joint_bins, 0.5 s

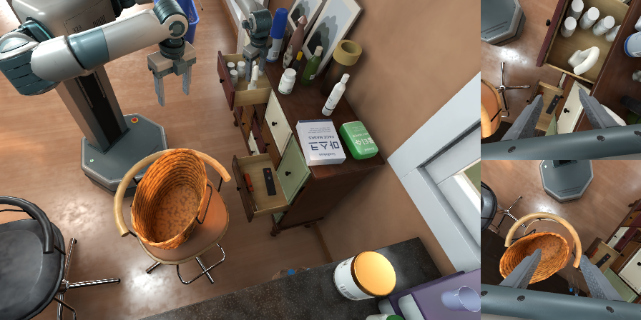R joints 120 24 -97 80 -62 103 -103, 617 -128 782, -6 -4 -100, 33 94 -5, 81. L joints 105 36 -100 77 96 -94 25, 712 306 613, 2 11 -99, 25 96 11, 75. Torso joints 670. Camera 1054 -608 1443, -18 50 -85, 87 49 10

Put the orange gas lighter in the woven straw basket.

148 111 113 99 161 138 186 143 106 84 121 75 106 153 72 117 128
